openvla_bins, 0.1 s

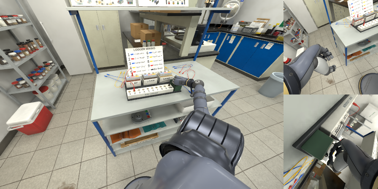R 311 -138 866, 5 -47 88, -99 8 10, 0, tips 18 38 105, 20 51 107, 6 44 67, -9 40 59, -21 39 54. L -463 141 243, 33 63 70, 28 64 -71, 26, tips 15 -26 124, 21 -67 125, 4 -67 125, -12 -68 122, -28 -70 109. Base. Head -46 42. Camera 570, 0 -74 -67

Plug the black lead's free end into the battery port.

128 127 127 128 128 128 11 128 124 130 128 135 128 127 128 131 129 128 129 128 128 131 128 128 128 128 128 128 68 128 128 128 128 128 128 128 128 128 128 128 128 128 128 128 128 128 128 128 128
